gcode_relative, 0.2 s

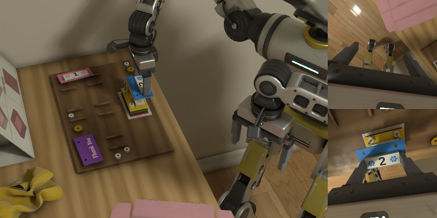R 246 -431 105, 0 0 -100, -53 -85 0, 79. L 401 49 268, 0 0 -100, 0 -100 0, 110. Base. Camera 1176 400 1159, -57 -46 -68, -63 77 1

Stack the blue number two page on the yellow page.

T1 G91 G1 X0.4 Y-1.6 Z-0.4 A0.0 B0.0 C0.0 S75.0
